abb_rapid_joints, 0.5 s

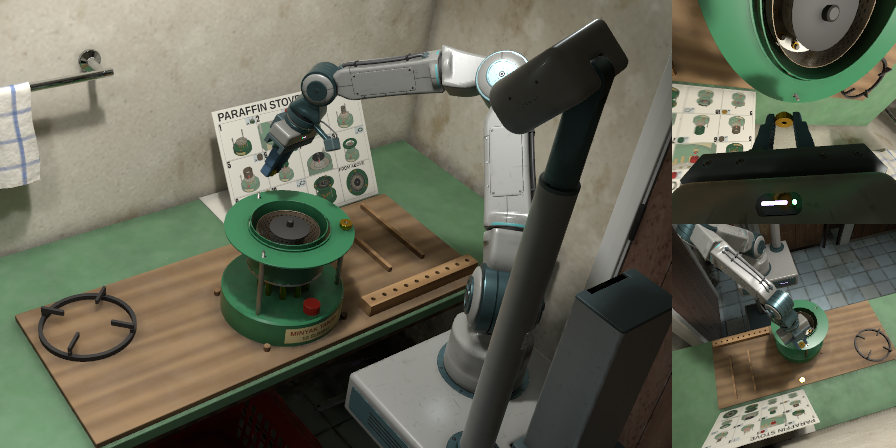R joints 41 44 68 97 -40 48 -162, 629 98 284, 26 27 -93, -34 93 17, 25. Torso joints 574. Base. Camera -630 977 1253, 62 -53 -58, -58 -81 12
MoveAbsJ [40.6,44.1,68.1,97.4,-40.0,47.9,-161.8], vmax, fine, tool0;
g_MoveTo 24.6;
Set_torso [574.3];
Set_base [0.0,0.0,0.0];

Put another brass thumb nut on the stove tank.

MoveAbsJ [46.6,50.0,80.1,106.4,-57.4,46.2,-168.2], vmax, fine, tool0;
g_MoveTo 19.7;
Set_torso [575.3];
